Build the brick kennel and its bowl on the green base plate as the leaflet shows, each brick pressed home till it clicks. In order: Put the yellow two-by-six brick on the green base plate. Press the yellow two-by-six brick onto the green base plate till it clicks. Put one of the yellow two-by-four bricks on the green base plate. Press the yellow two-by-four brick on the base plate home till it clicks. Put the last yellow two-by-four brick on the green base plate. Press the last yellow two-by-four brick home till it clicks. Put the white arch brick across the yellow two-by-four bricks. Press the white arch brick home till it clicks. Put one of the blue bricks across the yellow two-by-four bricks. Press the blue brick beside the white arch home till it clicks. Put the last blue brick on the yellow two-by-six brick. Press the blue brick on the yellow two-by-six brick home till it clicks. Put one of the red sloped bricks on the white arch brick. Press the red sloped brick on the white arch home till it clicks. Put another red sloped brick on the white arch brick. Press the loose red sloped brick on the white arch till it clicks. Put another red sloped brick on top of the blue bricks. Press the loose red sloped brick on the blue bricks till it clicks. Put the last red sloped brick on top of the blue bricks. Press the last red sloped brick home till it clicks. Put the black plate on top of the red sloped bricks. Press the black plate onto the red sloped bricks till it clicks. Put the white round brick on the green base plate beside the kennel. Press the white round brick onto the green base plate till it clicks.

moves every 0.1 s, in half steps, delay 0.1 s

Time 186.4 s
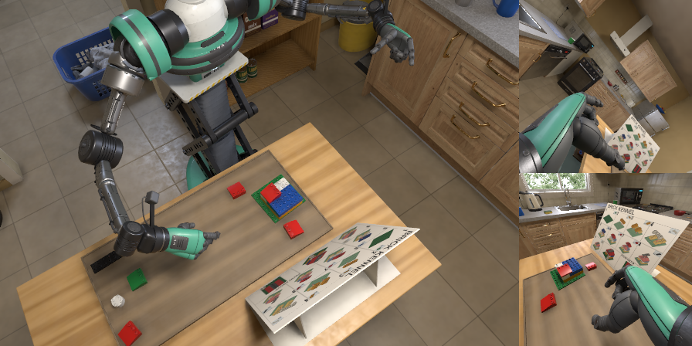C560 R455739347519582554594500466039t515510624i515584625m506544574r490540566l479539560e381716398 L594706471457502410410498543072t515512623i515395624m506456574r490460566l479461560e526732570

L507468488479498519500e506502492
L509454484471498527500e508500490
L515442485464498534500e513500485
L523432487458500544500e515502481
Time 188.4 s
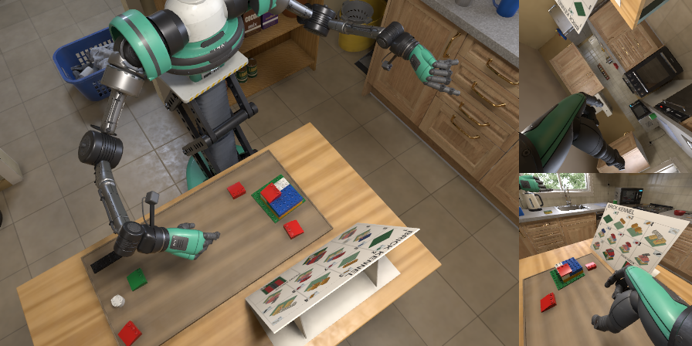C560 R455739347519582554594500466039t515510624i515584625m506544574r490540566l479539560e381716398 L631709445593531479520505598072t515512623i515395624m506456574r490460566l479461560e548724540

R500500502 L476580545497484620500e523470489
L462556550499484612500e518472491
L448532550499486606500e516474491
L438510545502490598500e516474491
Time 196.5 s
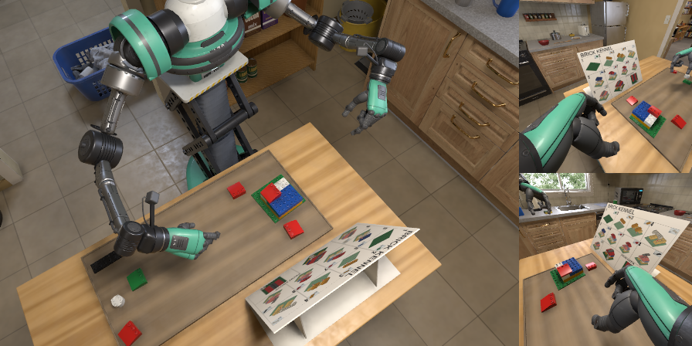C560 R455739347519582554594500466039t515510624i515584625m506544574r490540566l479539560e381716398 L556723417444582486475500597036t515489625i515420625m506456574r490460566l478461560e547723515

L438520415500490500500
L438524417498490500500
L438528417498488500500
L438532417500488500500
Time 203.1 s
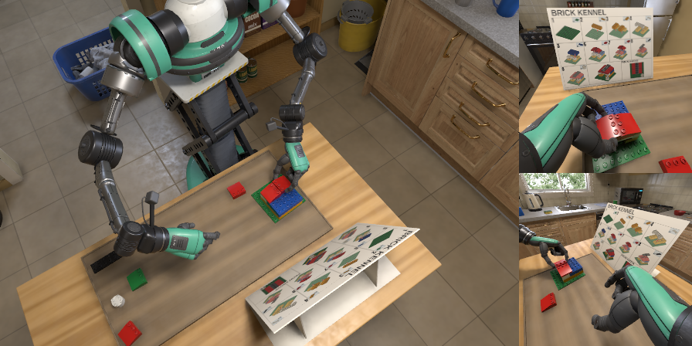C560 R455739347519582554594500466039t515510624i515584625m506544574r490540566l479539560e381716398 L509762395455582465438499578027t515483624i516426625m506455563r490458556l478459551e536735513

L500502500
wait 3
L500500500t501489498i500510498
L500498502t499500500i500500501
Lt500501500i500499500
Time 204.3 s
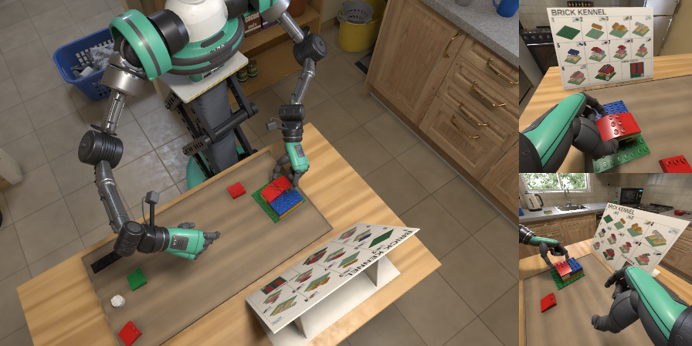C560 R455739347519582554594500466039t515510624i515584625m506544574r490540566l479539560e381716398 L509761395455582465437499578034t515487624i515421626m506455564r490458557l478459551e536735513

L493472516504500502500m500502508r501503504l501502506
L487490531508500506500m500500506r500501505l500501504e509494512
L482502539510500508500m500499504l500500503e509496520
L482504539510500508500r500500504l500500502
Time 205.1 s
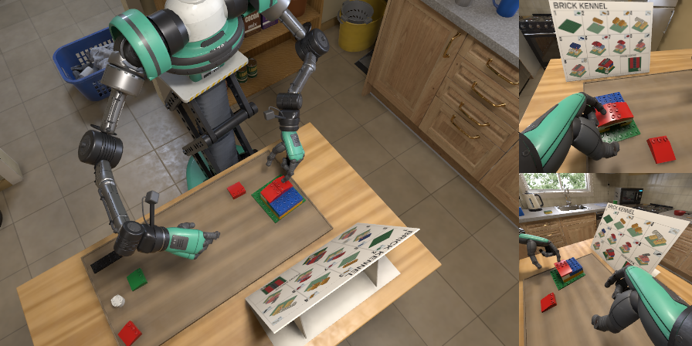C560 R455739347519582554594500466039t515510624i515584625m506544574r490540566l479539560e381716398 L505759403451582470438491578038t515490624i516417625m506457574r490459565l478460559e538735518

L500534500
L498542502i499498500
L496544502i498497500
L494544500i497496501
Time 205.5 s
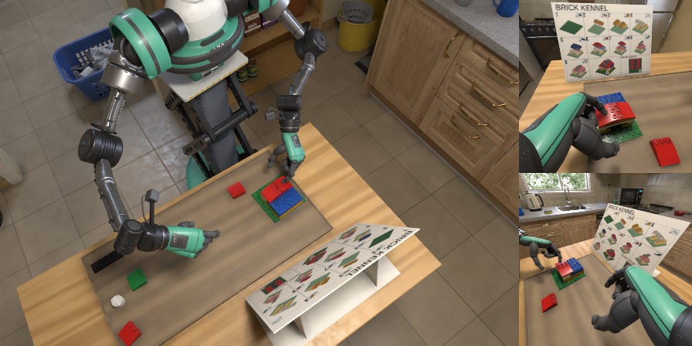C560 R455739348519582554594500466039t515510624i515584625m506544574r490540566l479539560e381716398 L506761403452581467437495578037t515490624i518419625m506457574r490460566l479461559e537736519

L494538500
L492534500i496495501
L490520500512502505500
L490502500i495495501
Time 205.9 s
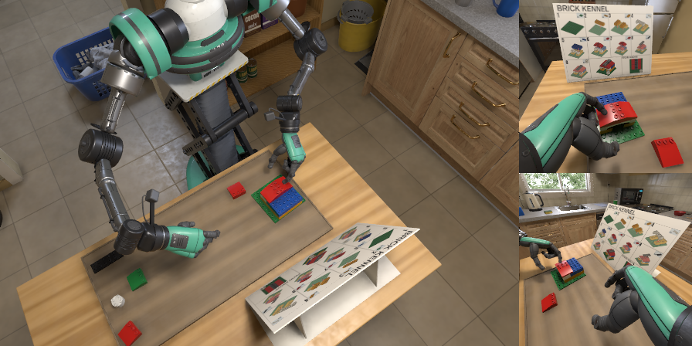C560 R455739348519582554594500466039t515510624i515584625m506544574r490540566l479539560e381716398 L506761404452581466437495577038t515490624i516417625m506457574r490460566l479461559e537736519

L492486498i495496501
L496476496
L498476498i499500500
Li502503499
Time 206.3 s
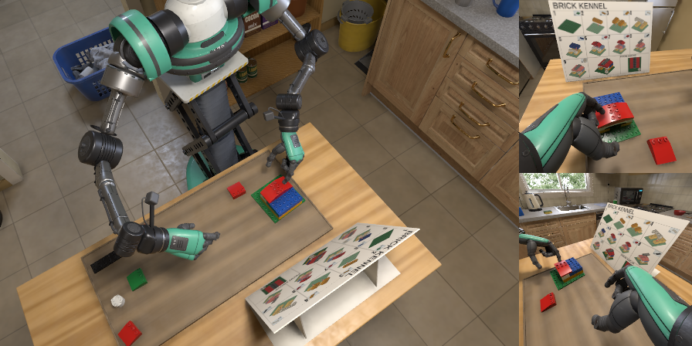C560 R455739347519582554594500466039t515510624i515584625m506544574r490540566l479539560e381716398 L505758403451582470438491578040t515490624i512413626m506457574r490460566l479461559e538735517

Li503503499
hold
hold
hold
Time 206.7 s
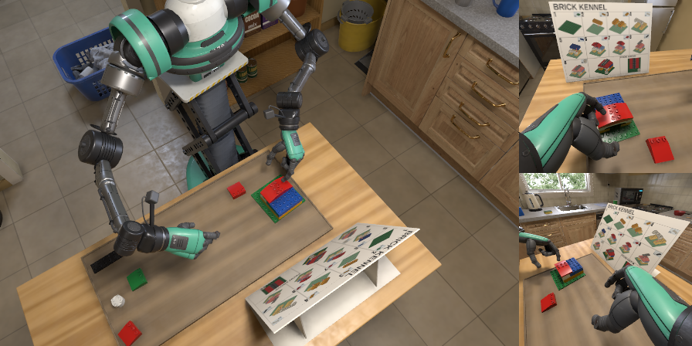C560 R455739347519582554594500466039t515510624i515584625m506544574r490540566l479539560e381716398 L505757403451582470438490578038t515490624i515416625m506457574r490460566l479461559e538734517

R507502522498498500500t500495500i500505500 L502476502
R516502545494494502500 L508452506
R523502567488484505500t500495500 L529434521500504498500e532470511
R527500577482478507500i500502500 L550432538498508498500e543462532
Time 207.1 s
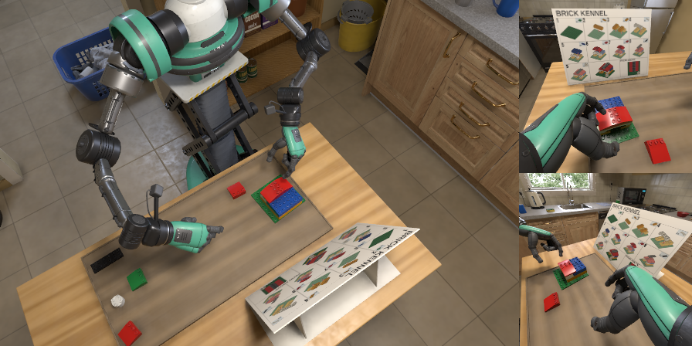C560 R457740355515585551596500471045t515506624i515588626m506544574r490540566l479539560e378717401 L507749405451582471438491578038t515490624i515416625m506457574r490460566l479461559e541732517

R528502577478474507500 L570438551498510500500e546460554
R527504569478472505500 L577452558498512500500e541462566
R521504561478472505500 L583462562498514500500
R519504557476472505500 L583470562498514498500
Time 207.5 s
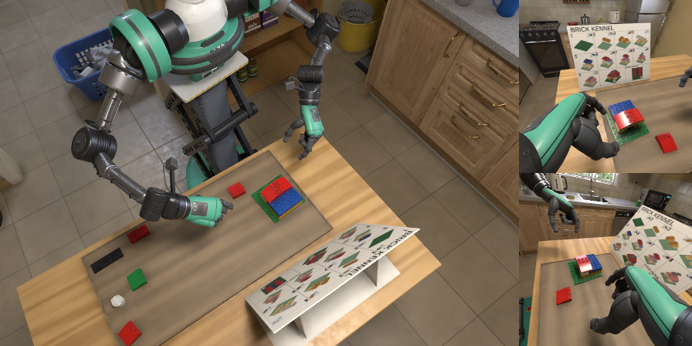C560 R462741369503592538599501490047t515504624i515589626m506544574r490540566l479539560e375717403 L523738417449582473445493583038t515490624i515416625m506457574r490460566l479461559e550723530

R518506553476472503500 L585474564498512498500
R518508553476472501500 L585478564498512500500
R516512551476472501500 L587484566498514500500
R516512549476472499500 L587486564498514500500
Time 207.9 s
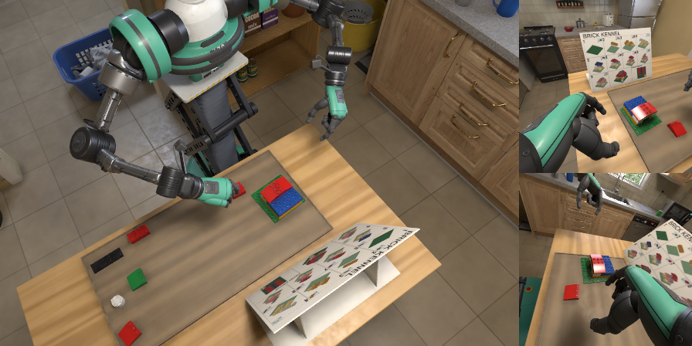C560 R465743379495598520600503509047t515504624i515589626m506544574r490540566l479539560e374718403 L540734430448582477452495588038t515490624i515416625m506457574r490460566l479461559e553715546

R516516547478472497500 L587488564498514500500
R514520547478472497500 L587490564498514500500
R512524545476472495500 L587494566498514498500
R512528543476472495500 L587496566498512498500
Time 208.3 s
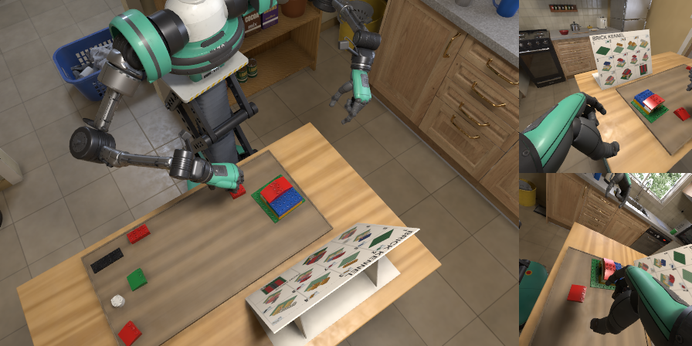C560 R468747388495600503596504529047t515504624i515589626m506544574r490540566l479539560e372719405 L559732444446582480461496592038t515490624i515416625m506457574r490460566l479461559e553708556

R512536543476472493500 L587498566498512500500
R512548541478474493500 L587502564498514500500
R508566534482476493500 L587506564498514500500
R507576526486480493500 L585510564498514498500
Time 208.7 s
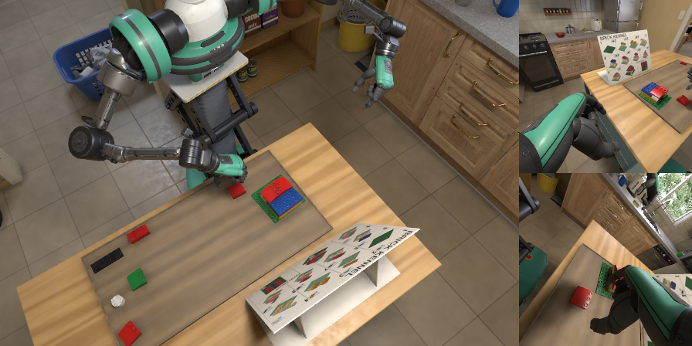C560 R471757396501599487589505546047t515504624i515589626m506544574r490540566l479539560e370721408 L577732458445582484469498595038t515490624i515416625m506457574r490460566l479461559e553706558

R503568516490488496500 L583516562498514498500
R500548506 L576522556498512498500
R500524500 L554528541500508500500
R500508500 L533528526500506500500
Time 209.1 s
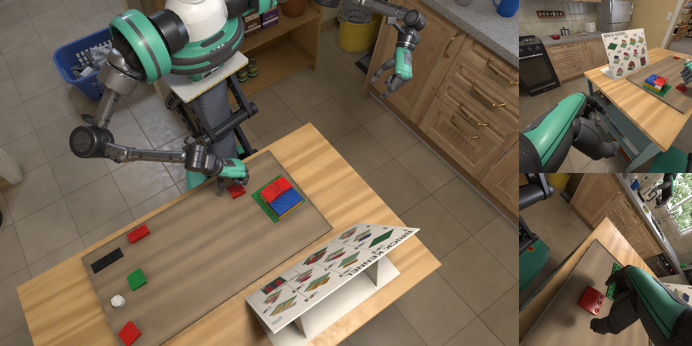C560 R471767398504598482586506550047t515504624i515589626m506544574r490540566l479539560e369724411 L592736469444582487477500597038t515490624i515416625m506457574r490460566l479461559e554708555

L514520511
hold
hold
hold
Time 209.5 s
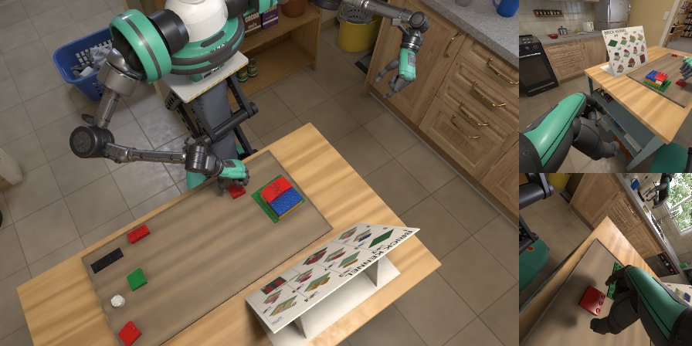C560 R471767398504598482587505550047t515504624i515589626m506544574r490540566l479539560e369724411 L594739471444582487479500598038t515490624i515416625m506457574r490460566l479461559e554709553

hold
R500516498t500503500i500498500
R500532498500500498500t500505500i500496500
R500534498i500496500
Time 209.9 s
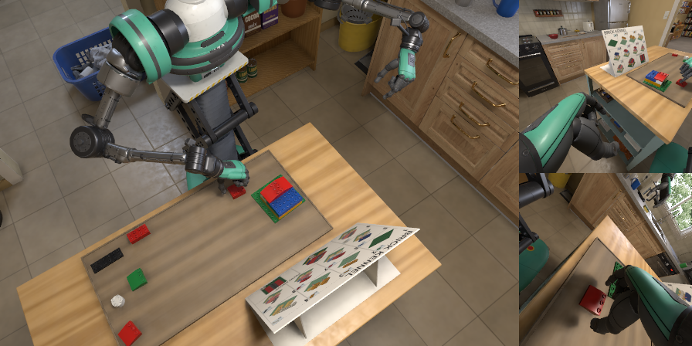C560 R471770398504598482587505550044t515506624i515587626m506544574r490540566l479539560e369725412 L594739471444582488479500598038t515490624i515416625m506457574r490460566l479461559e554709553

R500526500t500504500i500496500
R500516500t500504500i500496500
R500510500t500504500i500496500
R500504500t500504500i500495500
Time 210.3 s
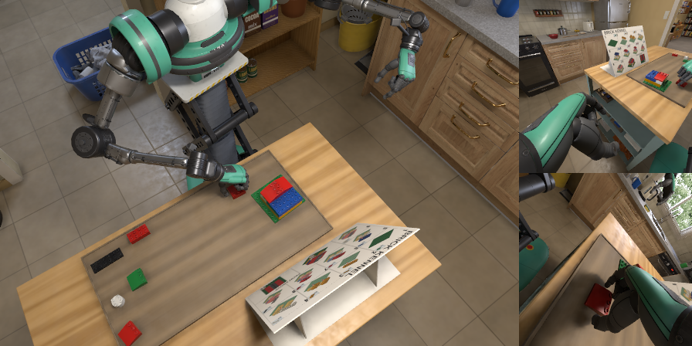C560 R471774398505598483587505550036t515511624i515582626m506544574r490540566l479539560e369726413 L594739470444582488479500598038t515490624i515416625m506457574r490460566l479461559e554708553

Rt500503500i500495500
Rt500503500i500495500
Rt500503500i500495500
Rt500504500i500495500
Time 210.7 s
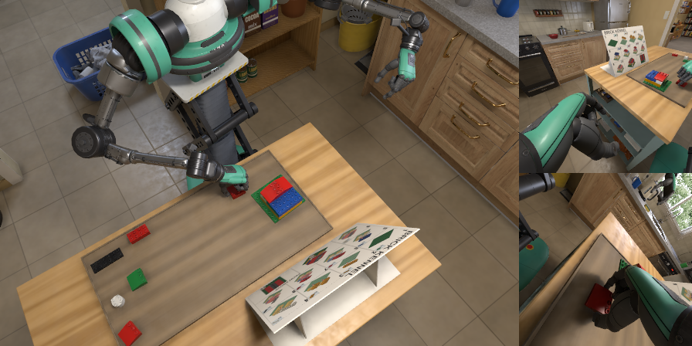C560 R471775398505598482587505550030t515515624i515577626m506544574r490540566l479539560e369726413 L594739470444582488479500598038t515490624i515416625m506457574r490460566l479461559e554708553

R500496500t500504500i500494500
R500478500i500496499
R504454498500504500500t501508499i501492498m500500497r500500498l500501498
R516434495500514502500t501513498i501488497r500500497l501500497
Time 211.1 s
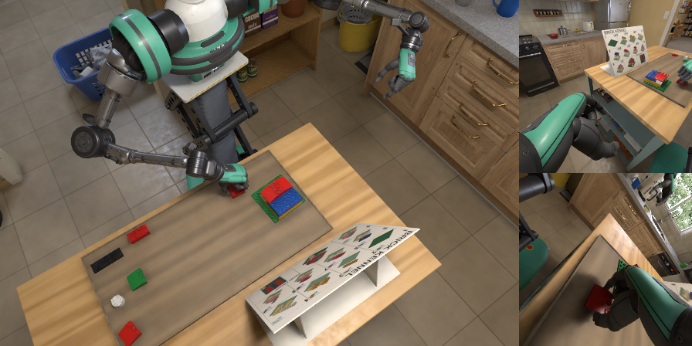C560 R472770397505598482587505549029t515515625i515574625m506544574r490540566l479539560e369725412 L594739470444582488479500598038t515490624i515416625m506457574r490460566l479461559e554708553

R530428493500526502500m500500497l501501497
R539438490500534504500t501514498i501487498m500500497r500500497l501501497
R543454488500536504500m500500497r500500497
R545466488498538502500m500500497l500500498
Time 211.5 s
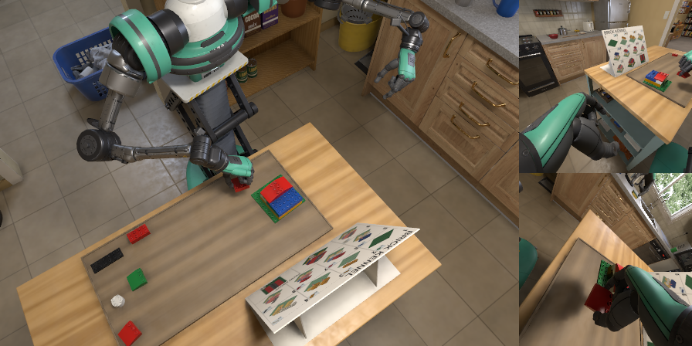C560 R479758395498598482595507529027t515516624i515574625m506544569r490540562l479540556e377726408 L594739471444582488479500598038t515490624i515416625m506457574r490460566l479461559e554708553

R545472488498538502500m500500497r500500497l500500498
R543476490500538502500
R543480488500538504500m500500497r500501497l500501498
R543484488500538504500
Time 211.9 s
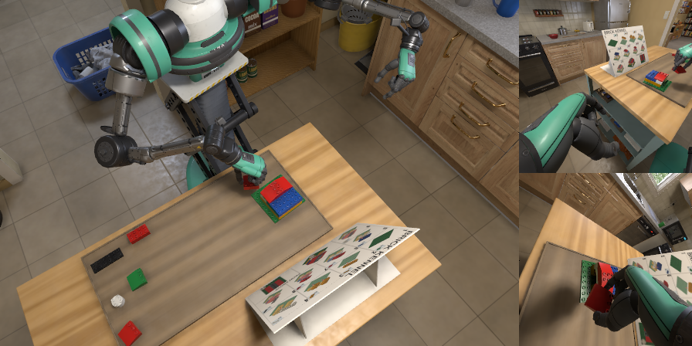C560 R487753393491598483600509502027t515516624i515574625m506544566r491540559l479540553e389730406 L594739470444582488479500598038t515490624i515416625m506457574r490460566l479461559e554708553

R543486488498536502500m500500497l500501498
R543490488498536502500t500513498m500501498r499501499
R543492488500538502500
R545492488500538502500
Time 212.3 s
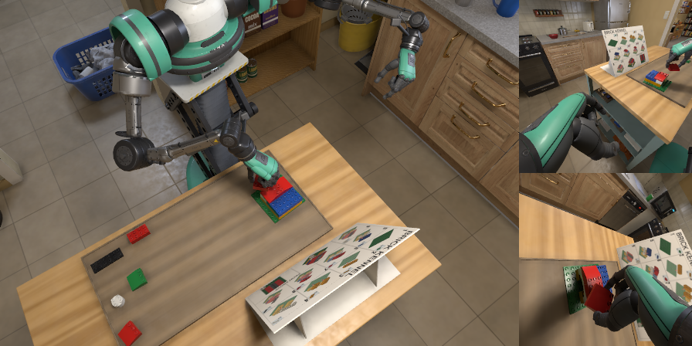C560 R496751391485598486596512476028t515516624i515574625m506544563r490541557l478541552e402732405 L594739470444582488479500598038t515490624i515416625m506457574r490460566l479461559e554708553

R543494488500538502500m500501499r500501499
R543498488500536504500
R543500488502536504500
R543502488502536502500
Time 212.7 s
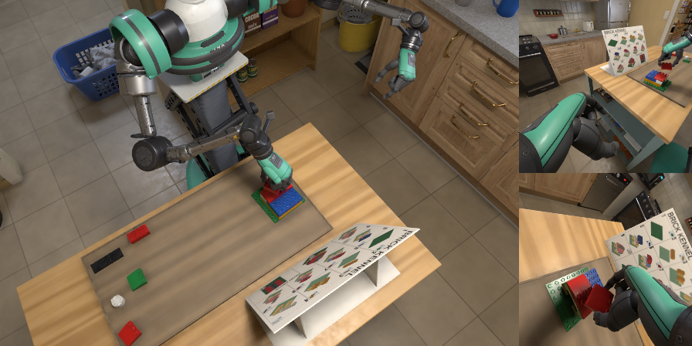C560 R505750388479597492586515451028t514517624i515574625m506545562r490542556l478541551e416732406 L594739470444582488479500598038t515490624i515416625m506457574r490460566l479461559e554708553

R543506488500538502500
R543510486500538502500
R541514486502536502500
R537524488502532500500
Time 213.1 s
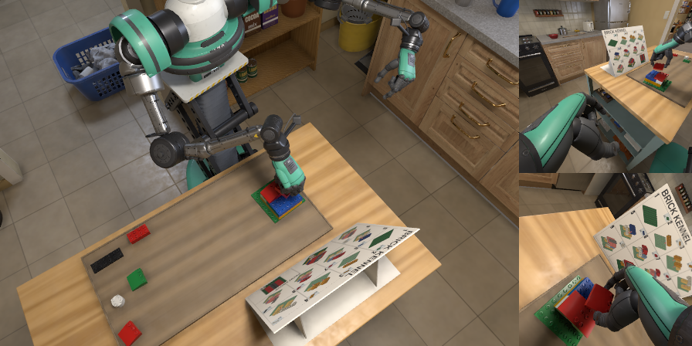C560 R514752386476597500570517430028t514517624i515574625m506545562r490542556l478541551e429731409 L594739471444582488479500598038t515490624i515416625m506457574r490460566l479461559e554708553

R528534491500526500500
R516538495500516500500
R506532498
R500520500
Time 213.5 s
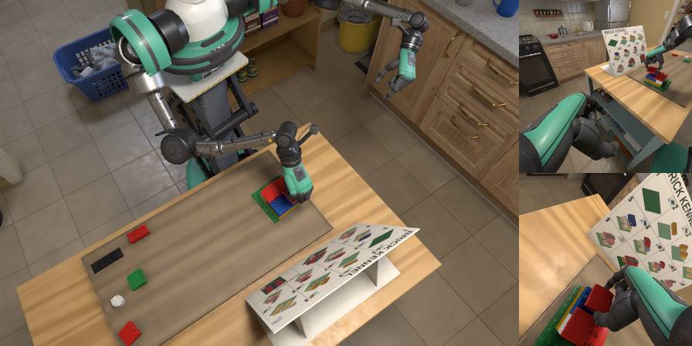C560 R518759385476597504560518422028t514517624i515574625m506545562r490542556l478541551e433731411 L594739471444582488479500598038t515490624i515416625m506457574r490460566l479461559e554708553

hold
hold
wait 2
R496502502504500502500
R494504506506500504500
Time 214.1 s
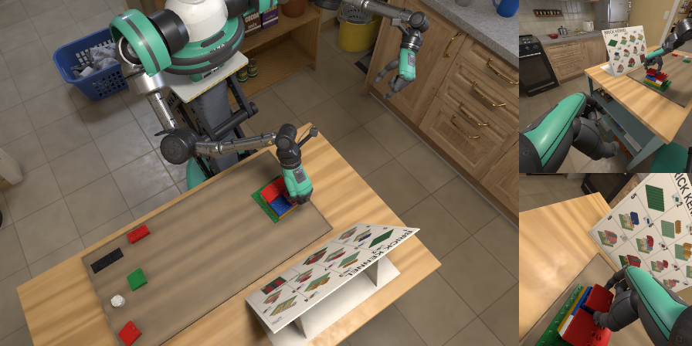C560 R518760385476597504560518422028t514517624i515574625m506545562r490542556l478541551e433732411 L594739471444582488479500598038t515490624i515416625m506457574r490460566l479461559e554708553

R496506504506500502500
R498506502
R500506500
R500504500
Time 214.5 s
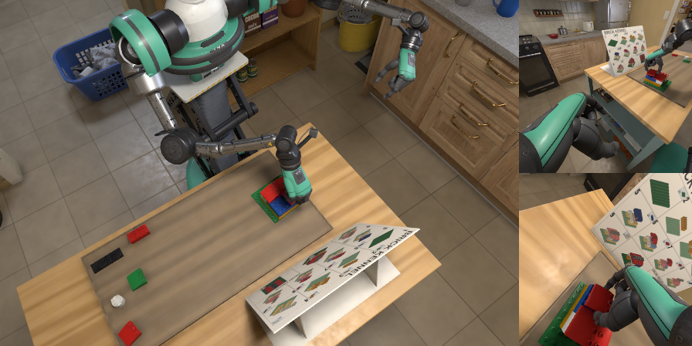C560 R517762385474596507560521423028t514517624i515574625m506545562r490542556l478541551e433732412 L594739470444582488479500598038t515490624i515416625m506457574r490460566l479461559e554709553

hold
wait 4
Rt501507499i501493499
Rt499500500i500499500
Rt500499500i500501500
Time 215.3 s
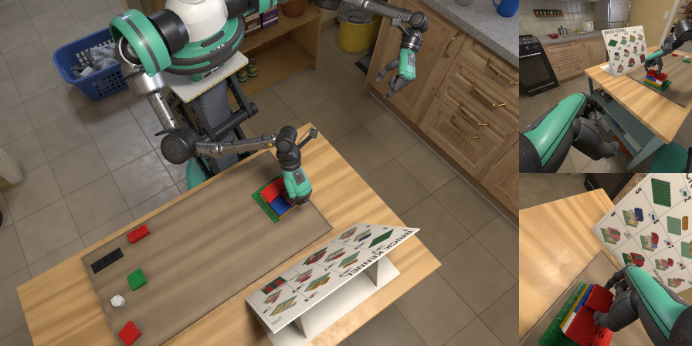C560 R517762385474596507560521423029t514516624i515575625m506545562r490542556l478541551e433732412 L594739471444582488479500598038t515490624i515416625m506457574r490460566l479461559e554709553

Rt500498500i500502500
Rt500498500i500502500
Rt500497500i500503500
R500498500t501494500i500506500m500499504r500500503l500499502
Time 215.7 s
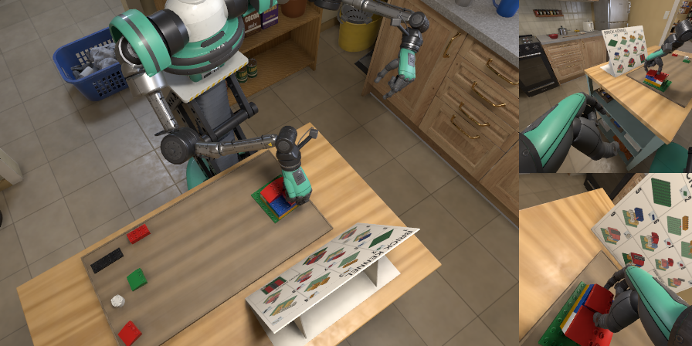C560 R517762385474596507560521423033t514513624i515577625m506545562r490542556l478541551e433732412 L594739471444582488479500598038t515490624i515416625m506457574r490460566l479461559e554709553

Rt501494500m500498507r500499504l501497503
R500498500t501498500i500504500m500499508r500497505l500498505
Rm500499507r500499505l500500504
Rt500502500m500500505r500500504l500500503
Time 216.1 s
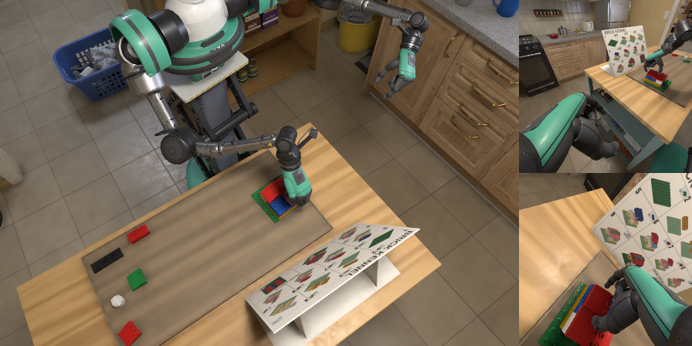C560 R517762385474596507560521423039t515509624i515583625m506544571r490540562l478539556e433732412 L594739470444582488479500598038t515490624i515416625m506457574r490460566l479461559e554708553

Rr500501503
Rr500500502l501500502
Rm500500501r500500502
R500486500l500500502
R500462500l500500501
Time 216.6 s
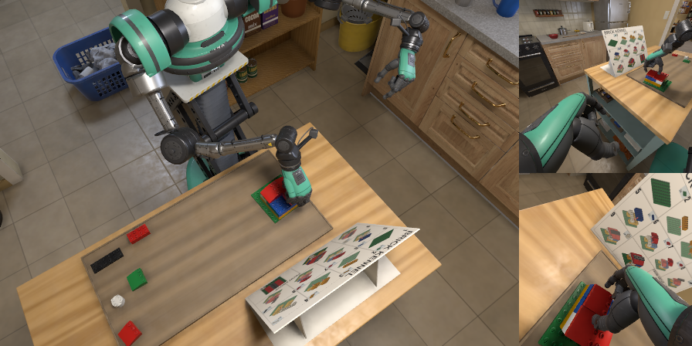C560 R517762385474596507560521423038t515511624i515583625m506543574r490541565l479539559e433732412 L594739470444582488479500598038t515490624i515416625m506457574r490460566l479461559e554709553

R494458510496500502500
R485482527488498501500
R476506541482498501500
R474512547480498499500
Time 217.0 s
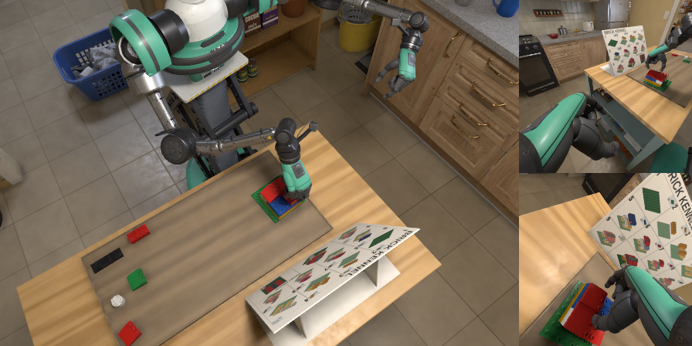C560 R515756389474597501561517422038t515511624i515583625m506543574r490541566l479539559e431733412 L594739470444582488479500598038t515490624i515416625m506457574r490460566l479461559e554709553

R480510537484498499500
R491510518492500500500
R498514504
R500526500500500502500
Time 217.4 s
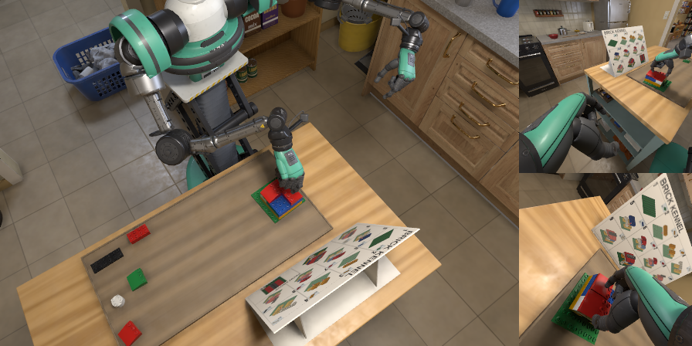C560 R512758394475596492561509421038t515511624i515583625m506543574r490541566l479539559e428735413 L594739471444582488479500598038t515490624i515416625m506457574r490460566l479461559e554708553

R500534500
R496542500
R492546498
R490544494i502501501
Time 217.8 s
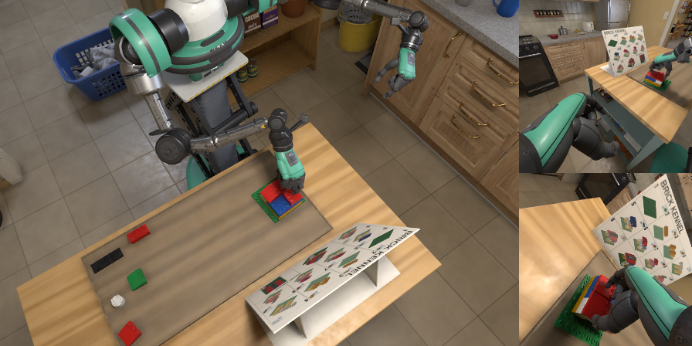C560 R513761395477597489562506422038t515511624i513583624m506543574r490541566l479539559e427736414 L593739471444582487478500598038t515490624i515416625m506457574r490460566l479461559e554708553

R488542491i503501501
hold
R488532493i504502502
R488514493
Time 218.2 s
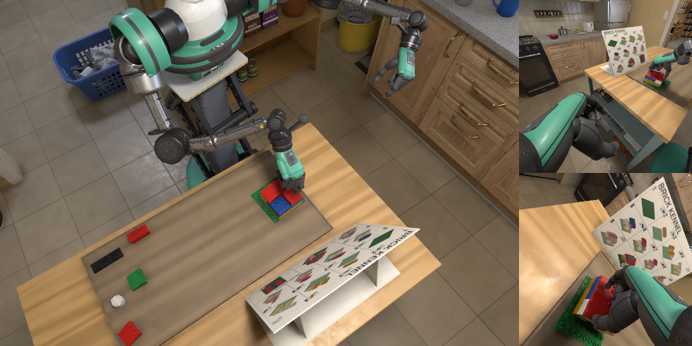C560 R514761395479597488562504422037t515511624i514582624m506543574r490541566l479539559e426737414 L593739471444582487478500598038t515490624i515416625m506457574r490460566l479461559e554709553

R490498494 L502500494
R492484494i502501502
R496478496i501501501
Ri499500500
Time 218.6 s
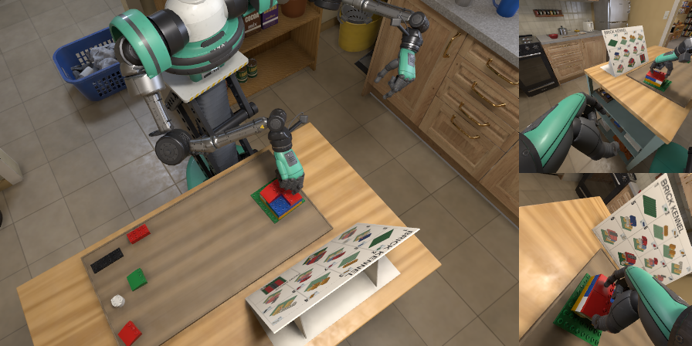C560 R512759394475596491561509421038t515511624i517584627m506543574r490541566l479539559e428736413 L594739470444582488479500598038t515490624i515416625m506457574r490460566l479461559e554709553

R500492502i498499499
hold
hold
hold
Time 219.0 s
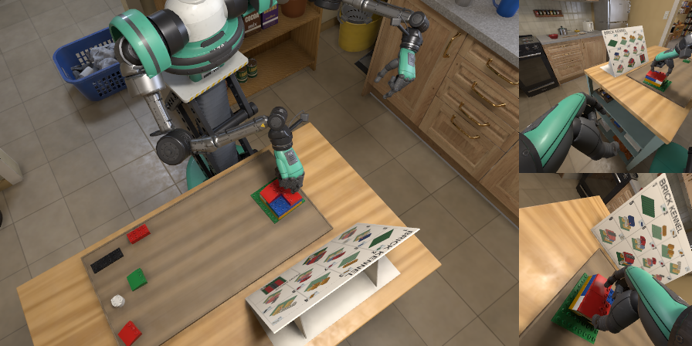C560 R512757394474596492561509421038t515511624i515583626m506543574r490541566l479539559e428735413 L594739471444582488479500598038t515490624i515416625m506457574r490460566l479461559e554708553

R490482492t500496500i499504500
R479464481t500494500i499506500
R456462458498498502500i500505500e465486470
R435472439496496502500e442486465
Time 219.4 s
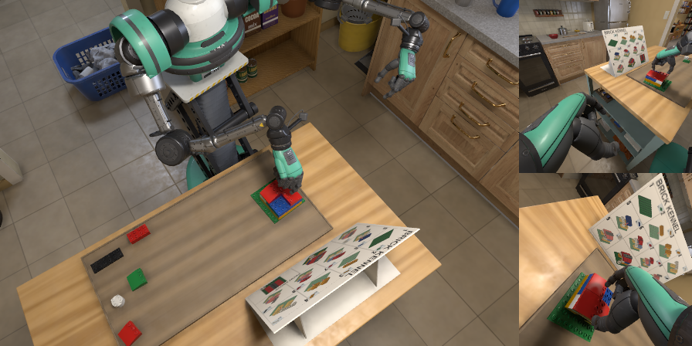C560 R509753391474596492561510422044t515507624i515588626m506543574r490541566l479539559e425734410 L594739471444582488479500598038t515490624i515416625m506457574r490460566l479461559e554708553

R421480424496496502500
R417486422498496504500
R417492422498496504500
R419494424496496504500
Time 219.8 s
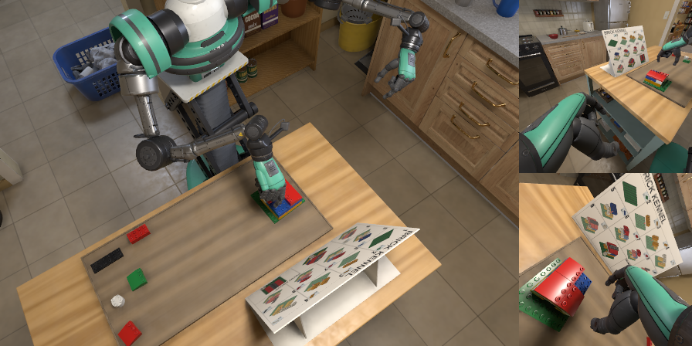C560 R493749376472595488563509423046t515505624i515589626m506543574r490541566l479539559e410731404 L594739470444582488479500598038t515490624i515416625m506457574r490460566l479461559e554708553

R419496424496496504500
R419496422496496504500
R419500422496496502500
R417502422496496502500
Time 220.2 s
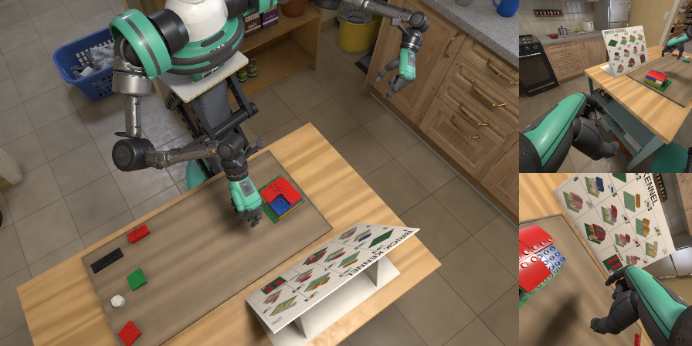C560 R477749360471594485565508425046t515505624i515589626m506543574r490541566l479539559e394727402 L594739471444582487478500598038t515490624i515416625m506457574r490460566l479461559e554708553

R417502422496496504500
R419502422496496504500e436466497
R419504424496496504500
R419504424496496502500
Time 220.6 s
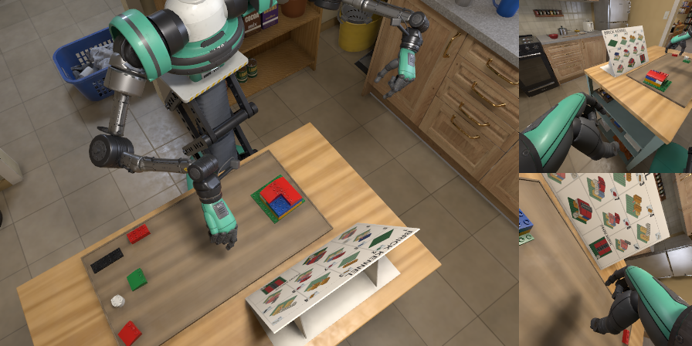C560 R460749343469593482568508427046t515505624i515589626m506543574r490541566l479539559e380721402 L594739471444582487478500598038t515490624i515416625m506457574r490460566l479461559e554708553

R419508424496496502500
R419508422496496502500
R417510422496498504500
R417510422496498504500
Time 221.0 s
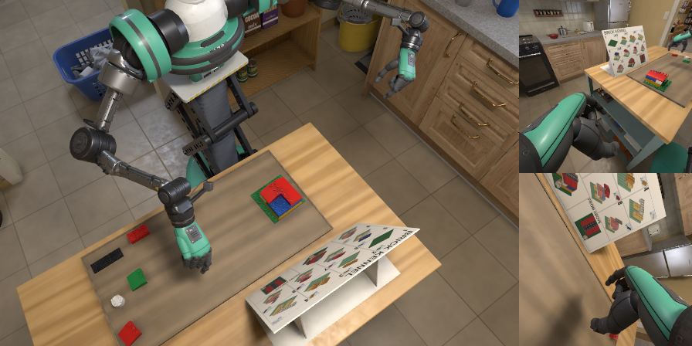C560 R443751327468592478569507428046t515505624i515589626m506543574r490541566l479539559e372715403 L594739471444582487478500598038t515490624i515416625m506457574r490460566l479461559e554708553

R419512424496496502500
R421512424496496502500
R419516424494496502500
R419520424494496504500
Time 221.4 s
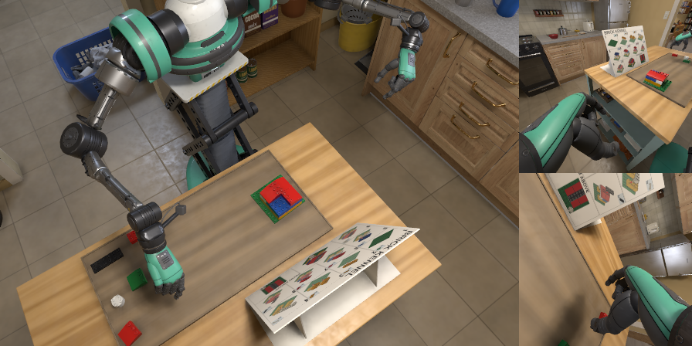C560 R426754311467591475571507430046t515505624i515589626m506543574r490541566l479539559e370712402 L594739471444582488478500598038t515490624i515416625m506457574r490460566l479461559e554708553

R421522424496496504500
R425526427496496502500
R429536431496496502500
R437544439496498502500
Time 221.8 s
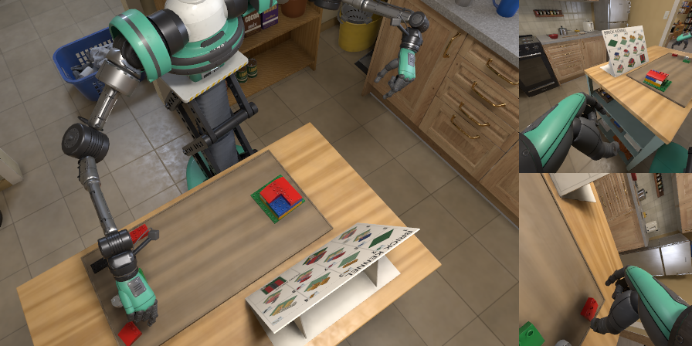C560 R410759295466590472573506432046t515505624i515589626m506543574r490541566l479539559e374712400 L594739471444582488478500598038t515490624i515416625m506457574r490460566l479461559e554708553

R462546462
R485542483498498502500
R498526496
hold
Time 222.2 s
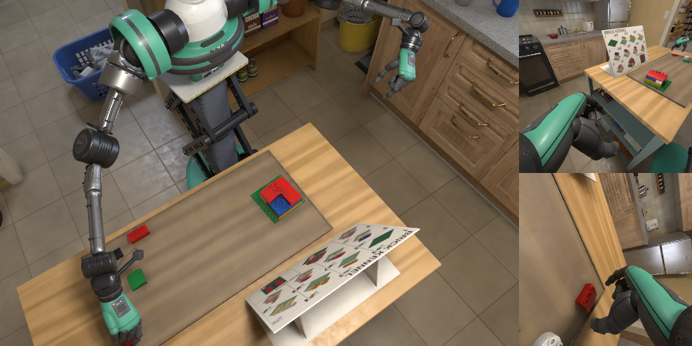C560 R402768288466589470574506433046t515505624i515589626m506543574r490541566l479539559e380714398 L594739470444582488479500598038t515490624i515416625m506457574r490460566l479461559e554708553

hold
hold
hold
R500518502t500506500i500497499
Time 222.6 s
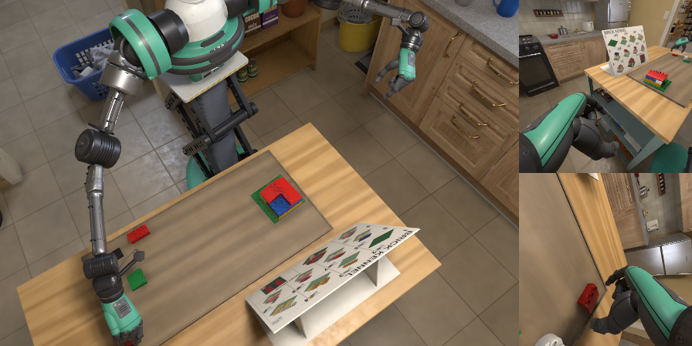C560 R403768288466589470574506433046t515505624i515589626m506543574r490541566l479539559e380714398 L594739471444582488478500598038t515490624i515416625m506457574r490460566l479461559e554708553

R500534502500502498500
R500536502i500496500
R500524500t500504500i500494500
R500516500t500504500i500494500
